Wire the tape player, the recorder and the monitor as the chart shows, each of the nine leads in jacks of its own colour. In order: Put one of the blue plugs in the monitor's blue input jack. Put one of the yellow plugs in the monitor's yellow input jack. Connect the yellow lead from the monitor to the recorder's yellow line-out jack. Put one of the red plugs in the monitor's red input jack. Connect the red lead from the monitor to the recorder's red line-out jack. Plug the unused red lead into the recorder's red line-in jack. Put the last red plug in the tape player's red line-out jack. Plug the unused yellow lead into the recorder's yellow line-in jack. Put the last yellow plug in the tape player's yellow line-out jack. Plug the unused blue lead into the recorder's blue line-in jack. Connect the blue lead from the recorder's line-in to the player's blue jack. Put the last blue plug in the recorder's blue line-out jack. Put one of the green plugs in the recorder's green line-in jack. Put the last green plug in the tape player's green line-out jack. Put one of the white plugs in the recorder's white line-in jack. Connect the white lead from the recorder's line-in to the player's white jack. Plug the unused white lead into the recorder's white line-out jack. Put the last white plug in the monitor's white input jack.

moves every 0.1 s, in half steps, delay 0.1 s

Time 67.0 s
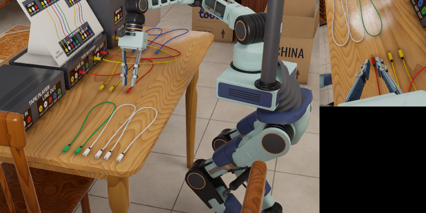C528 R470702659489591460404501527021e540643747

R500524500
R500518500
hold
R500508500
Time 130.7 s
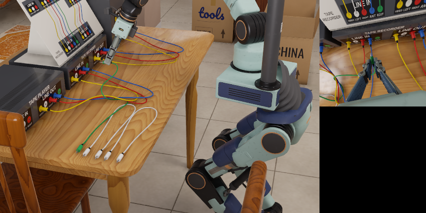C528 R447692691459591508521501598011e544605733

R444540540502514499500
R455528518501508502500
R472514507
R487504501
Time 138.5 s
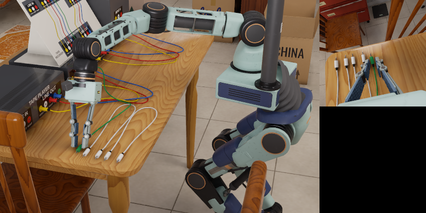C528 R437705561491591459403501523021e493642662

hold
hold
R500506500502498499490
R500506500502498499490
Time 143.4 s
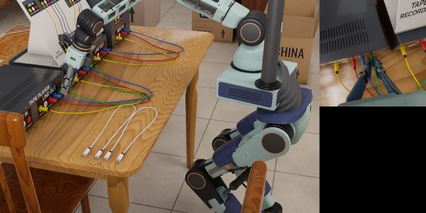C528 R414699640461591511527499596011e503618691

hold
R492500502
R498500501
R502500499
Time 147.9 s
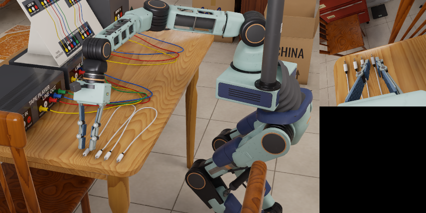C528 R444704555488591460404500528021e494639660

R502510499
hold
hold
R502506499502500499490
R502506499502500499490
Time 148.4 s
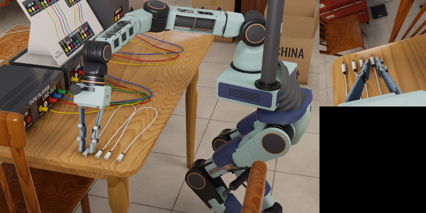C528 R444705555488591459404500528021e494640660

R502506499500500500490
R498506501500500500484
hold
hold
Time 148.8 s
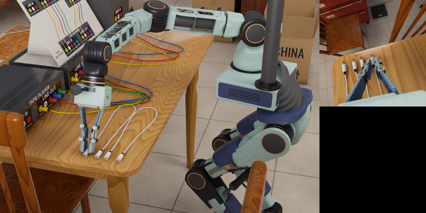C528 R444706555488591459404500527011e494640660

hold
hold
hold
hold
R499478503500502500500
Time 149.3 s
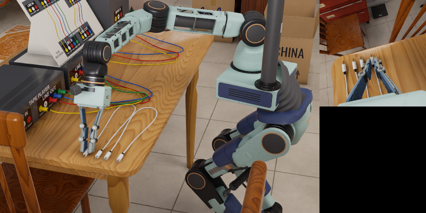C528 R444706555488591459404500527011e494640660

R499450507500506500500
R501422527500514500500e507456526
R502416554500524500500e509448550
R500436587500532500500e515444581
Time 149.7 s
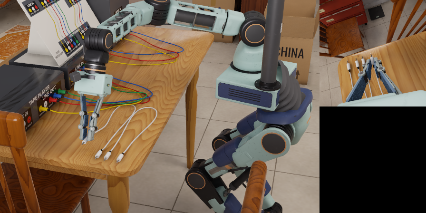C528 R444692561483591461407499538011e495631667

R503468608500534500500e520452597
R503490620501538497500e526456600
R502498623501542497500e534456593
R502502623501546497500e541456585
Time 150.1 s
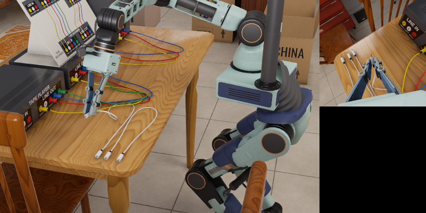C528 R445687586473590467422500563011e501620688

R502502623501546497500e546458578
R501500621502548499500e547458568
R501500621502550499500e549460560
R501502621502550499500e551462554
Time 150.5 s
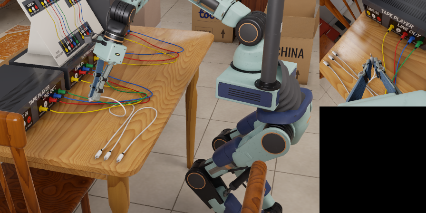C528 R445688609464590477445500584011e509613701

R501502621502548499500e551464547
R500502619500548500500e551466542
R500502619500548500500e548472537
R498502620502546499500e546476534
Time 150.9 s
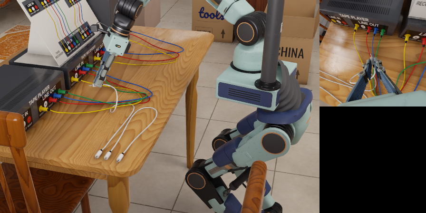C528 R446688639458590493484500599011e523604714

R495504619502542499500e542482529
R483512617502540499500e531492526
R467522610500538500500e512506518
R448534584500534500500e484520504
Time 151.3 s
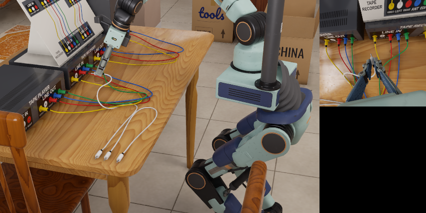C528 R442691663458591506514500599011e529603720

R437540560500526500500e464532493
R444536531502516499500e463530486
R459526516501508502500e471524489
R473512506e483514494
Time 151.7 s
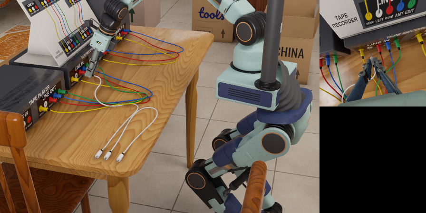C528 R431698673460591512528500596011e522609718

R488504502501500502500
R496500500
R497500499
hold
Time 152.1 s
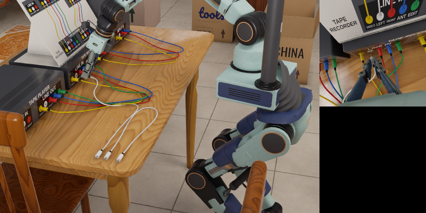C528 R429699673459591512528500596011e521610718

hold
hold
R496500500
R489500501
R488500502499500498500
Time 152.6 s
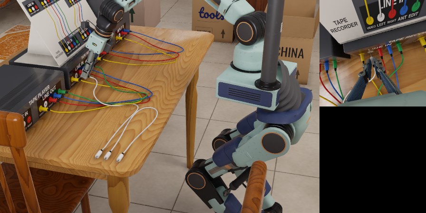C528 R428699673460591512528500596011e521610717

R489500504
R489500504
R489500504
hold
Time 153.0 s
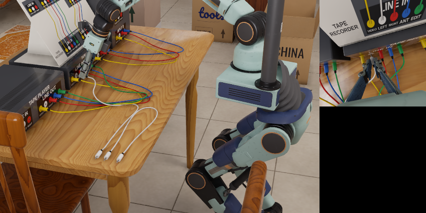C528 R426699674461591512528500596011e520612717

hold
hold
R489498504
R481500506
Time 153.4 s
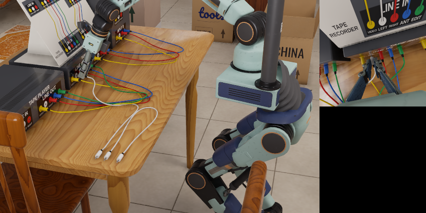C528 R425699674461591512528500596011e519612717

R479500507
R477500508
R479500507
hold
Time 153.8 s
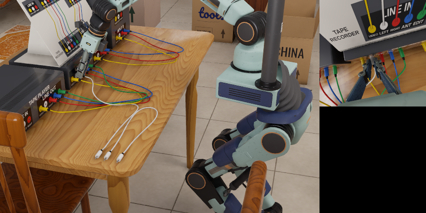C528 R423699675462592511528500596011e518613716

R492500502
R498500501
R503500501e507500508
R504498500
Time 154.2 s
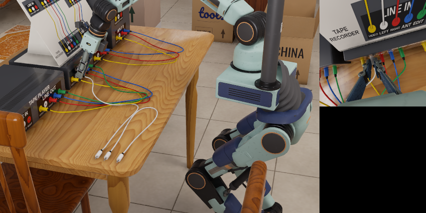C528 R423699675460591512528500596011e519613717

hold
hold
R504498500500500500510
hold
hold
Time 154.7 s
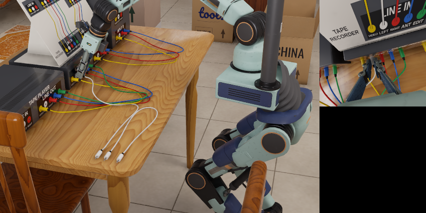C528 R424699675460591511528500596013e519613717

hold
R508490493
R525472484
R539460460500494500500
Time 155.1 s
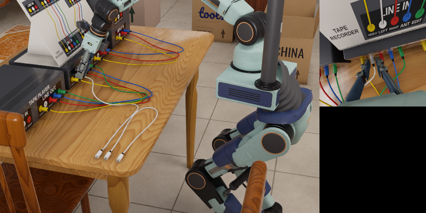C528 R425697674460591511528500596021e521610717

R544460427500484500500e514470488
R539472398500472500500e499484482
R533488383500464500500e485496477
R526498378500458500500e475506472
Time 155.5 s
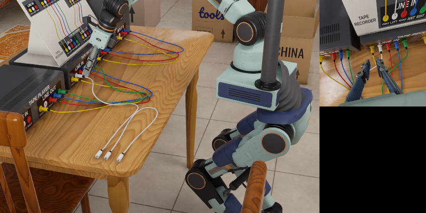C528 R434690657458591505513500599021e521606713

R525502376499452498500e471514473
R523500377499448498500e468520472
R522500380500448500500e466524471
R521500378500446500500e461530467
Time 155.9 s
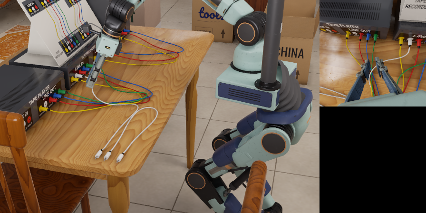C528 R439690630459591491477500597021e514609707

R521500378500444500500e461532462
R523502377500442500500e460536456
R520500376497444499500e458540450
R519500377497446499500e458542441
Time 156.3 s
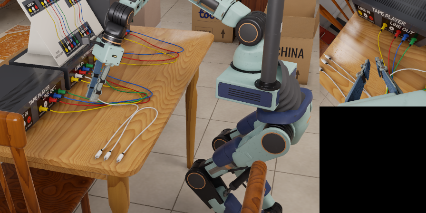C528 R444690603467591475439499579021e505617696

R520502376498448501500e460544433
R522502375498450501500e464540419
R522502375500454500500e470542414
R521508381500458500500
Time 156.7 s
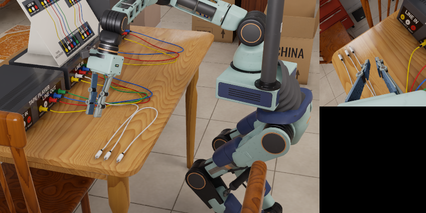C528 R448690577479591464414500551021e497626679

R519518391498464501500
R516524413499474503500
R511526441499486503500
R507520467
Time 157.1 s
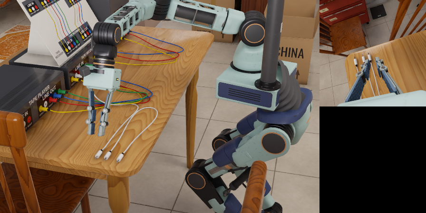C528 R452693557488591460405500530021e495631664

R502514487
R499506498498500501500
R498504501
hold
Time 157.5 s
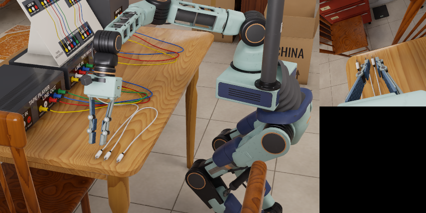C528 R452697552488591459404500528021e495633661

hold
hold
R502516503e496514505
R504532507
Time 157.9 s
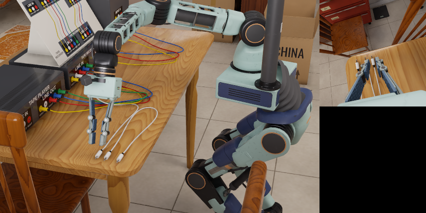C528 R453698552488591459404500528021e495634661

R503538505501500497500
R501530502
R502526499500500500500
R500518500
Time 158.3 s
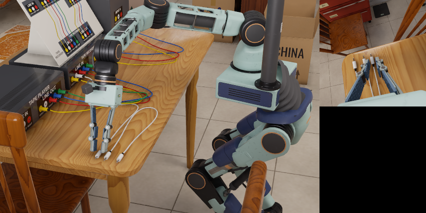C528 R453705553489591460404501528021e494637662

R500508500
hold
hold
R500506500502500499490
R500506500502500499490
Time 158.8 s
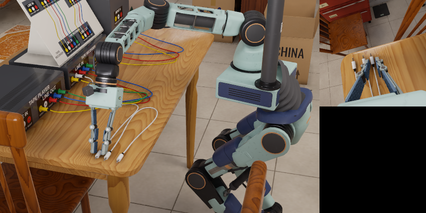C528 R453705553488591459404500528018e494637662

R500506500500500500481
hold
hold
hold
